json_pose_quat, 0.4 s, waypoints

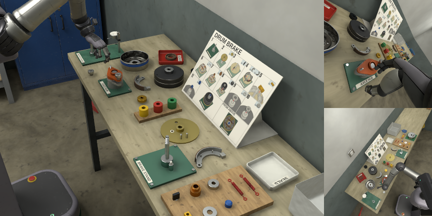R 455 -80 127, 0 -1 -100, 30 -95 1, 46, tips 13 10 104, 20 69 106, 5 69 105, -8 34 55. Base. Camera -152 -1407 898, 47 66 -59, 82 -58 0
{"arm": {"position": [0.455, -0.080, 0.127], "rotation": [0.003, 0.988, 0.152, 0.001], "gripper": 0.046, "thumb": [0.013, 0.010, 0.104], "index": [0.020, 0.069, 0.106], "middle": [0.005, 0.069, 0.105], "ring": [-0.008, 0.034, 0.055]}, "base": [0.000, 0.000, 0.000]}

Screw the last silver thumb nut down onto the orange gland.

{"arm": {"position": [0.445, -0.024, 0.125], "rotation": [0.001, 0.773, 0.635, 0.001]}}
